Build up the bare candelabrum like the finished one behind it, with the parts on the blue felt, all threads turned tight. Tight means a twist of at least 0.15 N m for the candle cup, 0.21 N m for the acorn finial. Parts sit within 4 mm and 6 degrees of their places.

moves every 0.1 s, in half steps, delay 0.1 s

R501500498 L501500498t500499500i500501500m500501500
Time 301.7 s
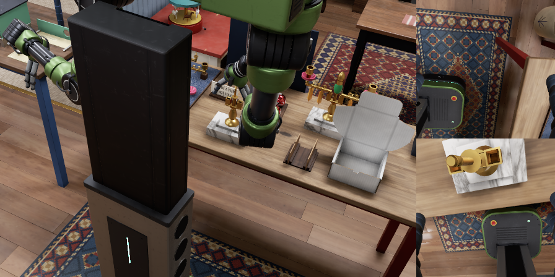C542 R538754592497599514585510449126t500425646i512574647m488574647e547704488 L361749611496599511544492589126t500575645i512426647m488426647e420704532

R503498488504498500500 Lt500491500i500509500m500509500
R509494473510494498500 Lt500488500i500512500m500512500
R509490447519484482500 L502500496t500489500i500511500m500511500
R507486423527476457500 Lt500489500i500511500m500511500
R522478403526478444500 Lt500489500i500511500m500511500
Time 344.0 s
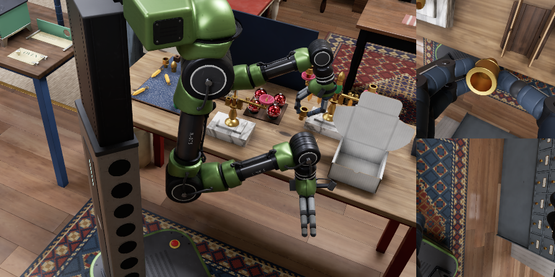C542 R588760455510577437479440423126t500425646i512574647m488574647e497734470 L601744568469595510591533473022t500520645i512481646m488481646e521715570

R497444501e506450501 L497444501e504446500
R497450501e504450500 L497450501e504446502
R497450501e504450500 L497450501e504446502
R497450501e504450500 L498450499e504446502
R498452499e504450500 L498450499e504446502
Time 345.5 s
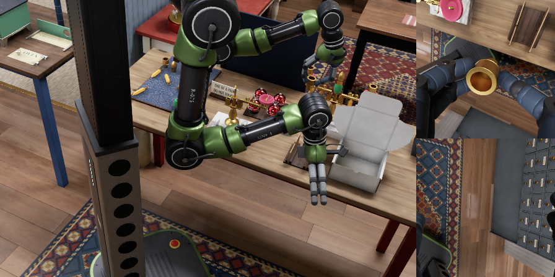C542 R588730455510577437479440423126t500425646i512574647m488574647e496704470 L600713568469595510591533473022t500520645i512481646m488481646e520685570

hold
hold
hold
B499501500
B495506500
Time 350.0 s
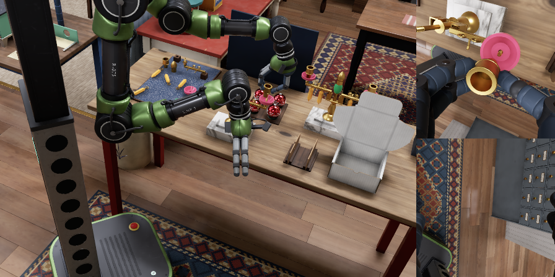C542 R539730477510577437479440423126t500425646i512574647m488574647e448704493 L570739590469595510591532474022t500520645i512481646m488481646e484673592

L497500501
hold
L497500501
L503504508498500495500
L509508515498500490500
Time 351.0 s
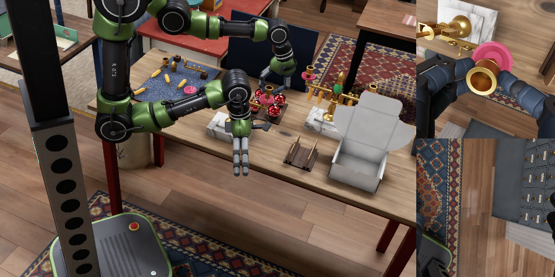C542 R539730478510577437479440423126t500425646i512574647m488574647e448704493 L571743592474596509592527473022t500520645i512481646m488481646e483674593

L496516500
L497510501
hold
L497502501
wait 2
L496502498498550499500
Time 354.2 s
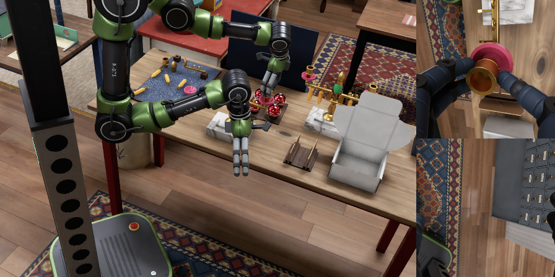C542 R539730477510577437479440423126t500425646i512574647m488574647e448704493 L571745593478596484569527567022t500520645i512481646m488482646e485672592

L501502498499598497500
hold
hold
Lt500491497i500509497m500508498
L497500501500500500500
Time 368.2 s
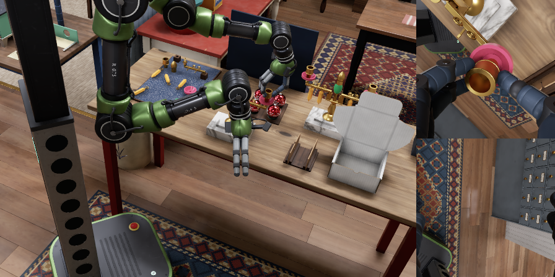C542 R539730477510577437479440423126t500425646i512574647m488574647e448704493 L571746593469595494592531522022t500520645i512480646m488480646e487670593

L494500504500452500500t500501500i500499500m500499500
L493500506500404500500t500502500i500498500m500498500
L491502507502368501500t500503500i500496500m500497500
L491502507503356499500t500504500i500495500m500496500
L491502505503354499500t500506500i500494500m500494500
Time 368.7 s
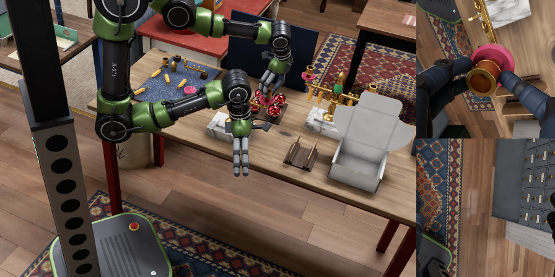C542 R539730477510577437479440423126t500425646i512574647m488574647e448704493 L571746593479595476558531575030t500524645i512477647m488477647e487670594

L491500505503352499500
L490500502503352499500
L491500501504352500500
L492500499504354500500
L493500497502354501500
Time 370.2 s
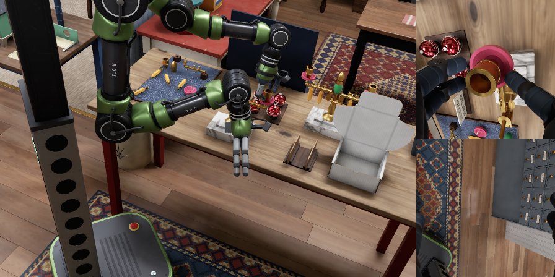C542 R539730477510577437479440423126t500425646i512574647m488574647e448704493 L570746592512595528457530415040t500529645i512472647m488472647e486671593

L503500499501352498500
L504500502501352498500
L503502503501352498500
L505502504501354498500t500498501i500502500m500502500
L502502505502354496500t500497500i500503500m500503500
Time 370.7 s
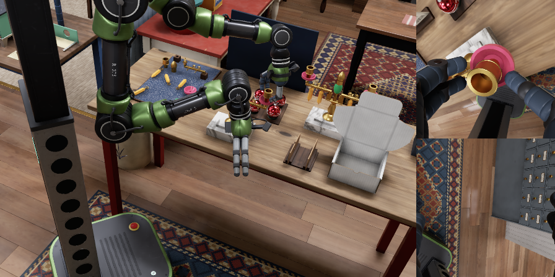C542 R539730477510577437479440423126t500425646i512574647m488574647e448704493 L571746592479595525557532425039t500529645i512473647m488473647e487670593

L502500505502362496500t500498500i500503500m500503500
L501500503502402496500t500491500i500510500m500510500
L499500502501450498500t500498500i500502500m500502500
Lt500493499i500505499m500505499
L496500498500506500500t500495500i500505500m500500499
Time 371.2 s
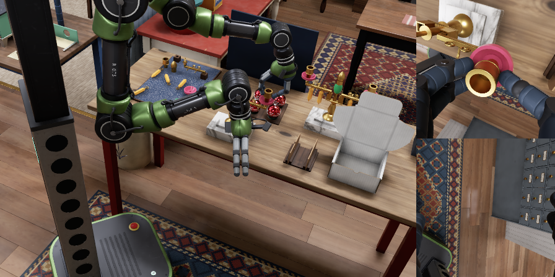C542 R539730477510577437479440423126t500425646i512574647m488574647e448704493 L571746592470595508592532476027t500523645i512479646m488478647e487670593

L494502498499550502500t500498500
L493502495499598502500i500501500m500502500
L492502494497632501500t500494498i500504498m500506499
L490502493497644501500t500491496i500504497m500508498
L488502497497646501500t500490497i500505498
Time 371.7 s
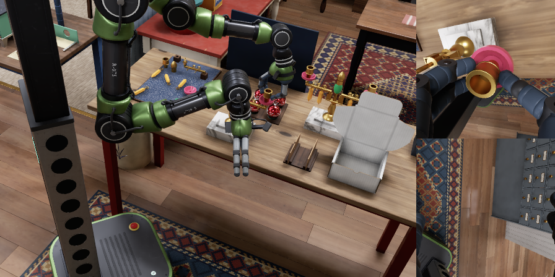C542 R539730477510577437479440423126t500425646i512574647m488574647e448704493 L571746592480595525555532423023t500521645i512482646m488479646e487670593

L487502499497648501500t500490496i500505498m500509497
L488502502497648501500i500506498
L488502503497648503500
L489502506497646503500t500490497
L491502507497646503500
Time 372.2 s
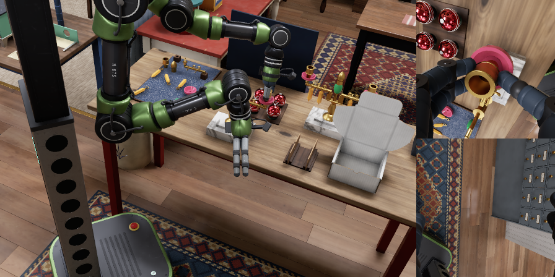C542 R539730477510577437479440423126t500425646i512574647m488574647e448704493 L570746592513595528455530416022t500520644i512482646m488479646e485672593

L491502507497646501500
L492502508497648501500
L492502508497648501500
L494500508499646502500
L497500507499646502500
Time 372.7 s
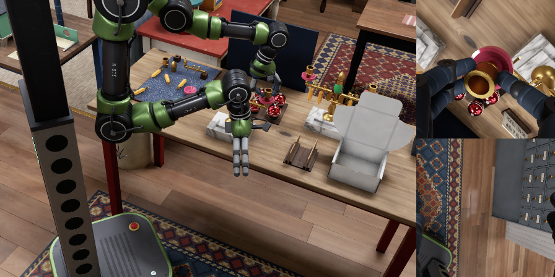C542 R539730477510577437479440423126t500425646i512574647m488574647e448704493 L570746593529596499404529503022t500520644i512482646m488479646e485673594

L499500506499648502500
L502500505499648502500
L504500506497648501500
L505500504497648501500
L506500502498648499500
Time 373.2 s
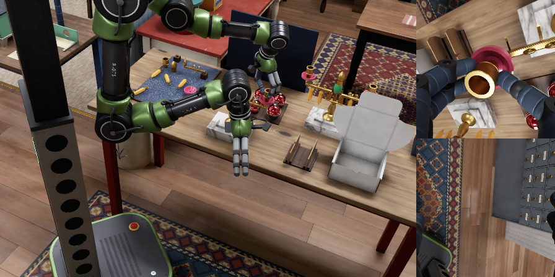C542 R539730478510577437479440423126t500425646i512574647m488574647e448704493 L570746593510596472460529587022t500520644i512482646m488479646e486671594

L506500501498648499500
L505500498498646499500
L506500496498646499500
L505500493498646499500
L503500493498648499500
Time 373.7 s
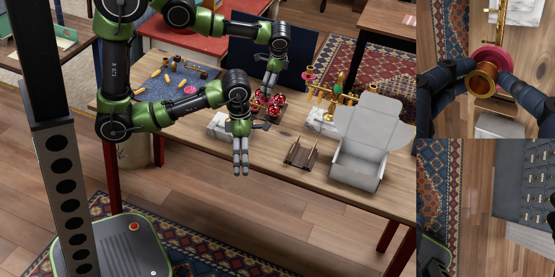C542 R539730478510577437479440423126t500425646i512574647m488574647e448704493 L571746593478595477560532574022t500520644i512482646m488479646e488669594

L502500494498640499500
L502500496499598497500
L501500498499550497500
Lt500495499i500503499m500507498
Lt500494499i500504499m500508498
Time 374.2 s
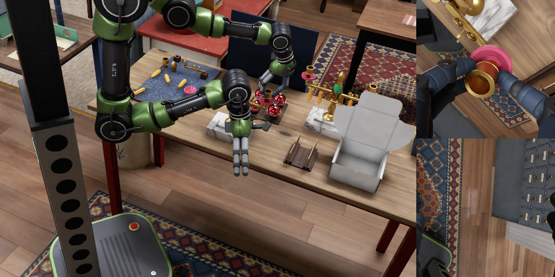C542 R539730478510577437479440423126t500425646i512574647m488574647e448704493 L571746593469595494593531521023t500520644i512481646m488479646e487670593

Lt500492497i500506498m500509497
L497500501t500493498i500505499m500507498
Lt500498499i500502499m500503499
L497500501499492502500t500501500i500499500m500499500
L495498502500450500500t500503500i500498500m500498500
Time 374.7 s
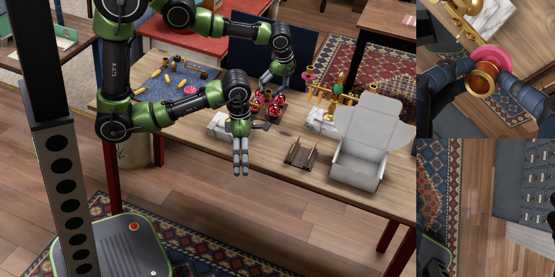C542 R539730478510577437479440423126t500425646i512574647m488574647e448704493 L571746593469595494592531522025t500521645i512480646m488478646e487670593

L493498506502402501500t500504500i500497500m500497500
L492498508503368499500t500504500i500496500m500496500
L492500508503356499500t500505500i500494500m500496500
L491502507503354499500m500497500
L490502504503352499500t500503501i500496500
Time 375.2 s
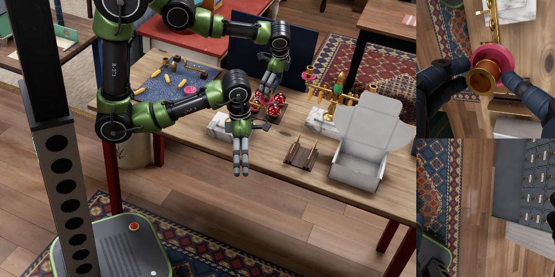C542 R539730477510577437479440423126t500425646i512574647m488574647e448704493 L571746593485595473541531586036t500527645i512474646m488473647e486671594

L490502502503352499500
L491500501502354501500
L492500499502354501500
L492500499502354501500
L493500497504354502500
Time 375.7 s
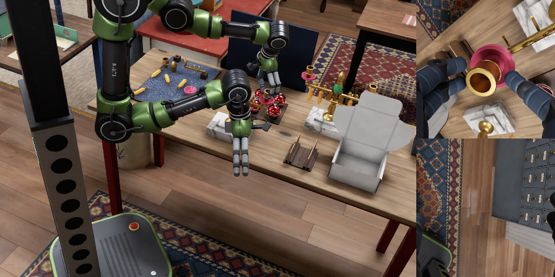C542 R539730477510577437479440423126t500425646i512574647m488574647e448704493 L570746593517596476441529575039t500529646i512472646m488472647e485672594

L493500497502354501500
L493500495502354501500
L495502496503354499500
L498502495503354499500
L498502495502354501500
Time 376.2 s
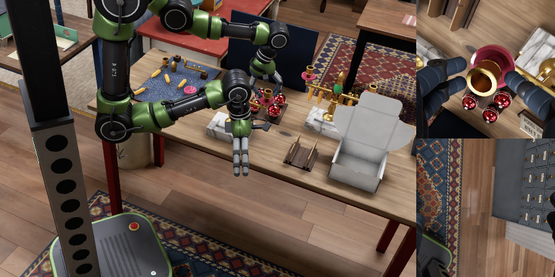C542 R539730477510577437479440423126t500425646i512574647m488574647e448704493 L570746592528596507406529482039t500529646i512472646m488472647e485672593

L500500496500354500500
L502500496500352500500
L503500497501352498500
L503500499503352499500
L503500499503354499500
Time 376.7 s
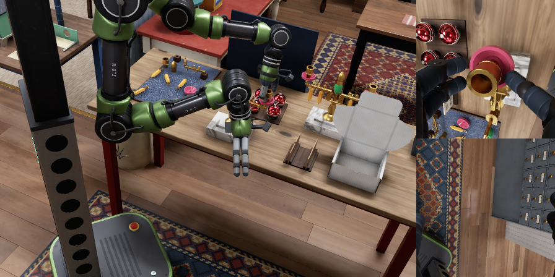C542 R539730477510577437479440423126t500425646i512574647m488574647e448704493 L570746592506595530475531408039t500529646i512472646m488472647e486671593

L504500502501354498500
L504502502501354498500
L502502505501354498500t500499500
L502500505503354499500t500495499i500502500m500503500
L502500505503362497500t500496500i500503500
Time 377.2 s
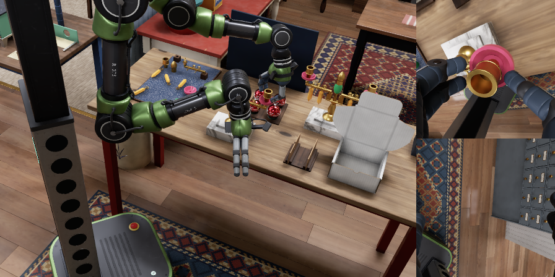C542 R539730477510577437479440423126t500425646i512574647m488574647e448704493 L571746592475595521571532437038t500527646i512472646m488473647e488669593

L501500503502404496500t500490500i500511500m500511500
L499502502501450498500t500495499i500504499m500504499
Lt500486495i500510497m500511497
L497500501500498500500t500479491i500514495m500516494
Lt500477489i500516494m500519493
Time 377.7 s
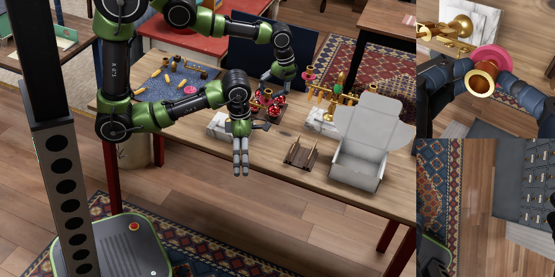C542 R539730477510577437479440423126t500425646i512574647m488574647e448704493 L571746592469595509591532473022t500519644i512480645m488479646e488669593

Lt500478490i500517494m500520492
Lt500481492i500515495m500519493
Lt500487495i500511497m500515495
hold
hold
Lt500486495
L496498500
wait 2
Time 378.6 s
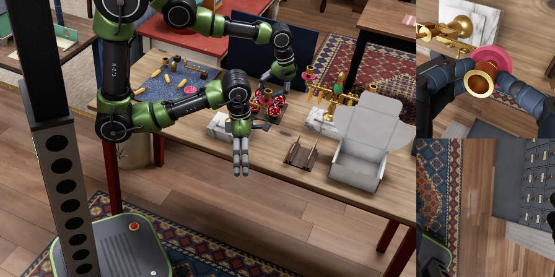C542 R539730477510577437479440423126t500425646i512574647m488574647e448704493 L571746592469595509591532472022t500519644i512481646m488479646e487670593

hold
L494498498500548500500
L493498495499598502500
L492500494497634501500
L492500494497644501500
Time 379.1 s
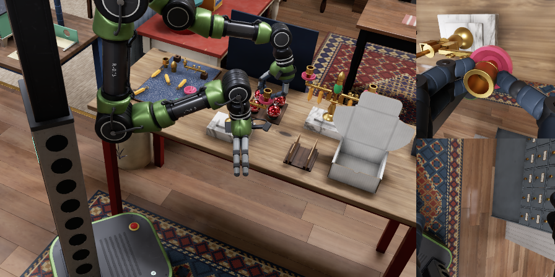C542 R539730477510577437479440423126t500425646i512574647m488574647e448704493 L571746592476595522569532436022t500519644i512481646m488479646e487670593

L493500497496646500500
L492500499497646501500
L491500501497646501500t500485495i500512496m500516495
L490500502497646501500t500482493i500514495m500518493
L490500502497646503500t500480492i500515495m500520493
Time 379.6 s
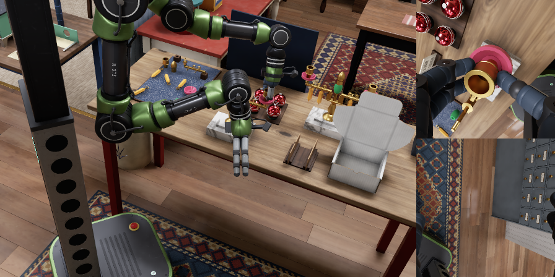C542 R539730477510577437479440423126t500425646i512574647m488574647e448704493 L570746592507595530473531409021t500519644i512481646m488479646e486672593

L491500505497646503500t500478491i500516494m500520492
L493500506499646502500
L493500506497646501500i500515494
L494498504497646501500
L496498505497646501500
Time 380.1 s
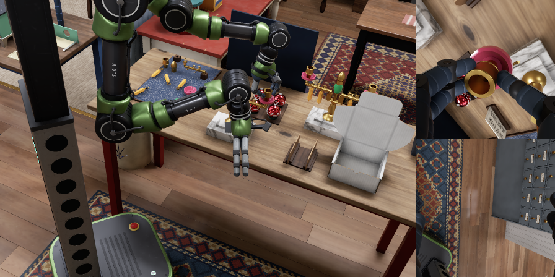C542 R539730477510577437479440423126t500425646i512574647m488574647e448704493 L569746592528596506406529483021t500519644i512482645m488480646e485672593

L499498506500646500500
L502500505500642500500
L503500503500630500500
L503500503500614500500
L503500503499594497500t500479491i500517493m500517493
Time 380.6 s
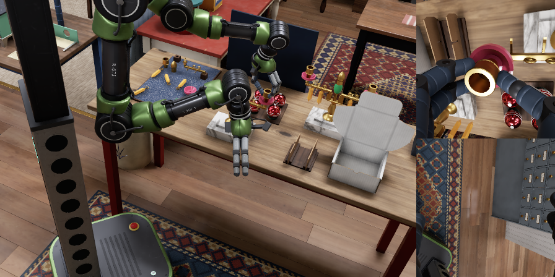C542 R539730477510577437479440423126t500425646i512574647m488574647e448704493 L569746593518596478435528570020t500518644i512480646m488482645e486672593

L504500502499574497500
L502500501499548497500
Li500520492m500516494
hold
hold
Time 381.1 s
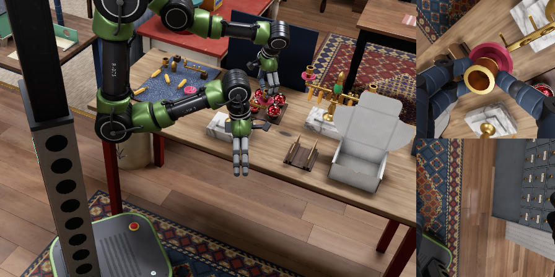C542 R539730477510577437479440423126t500425646i512574647m488574647e448704493 L570746593510596473462528588020t500518644i512479646m488483645e486672593

hold
hold
L499502502498522499500
L499502502498540499500
L499502502498538499500
L497502501500522500500t500481492i500523491m500512495
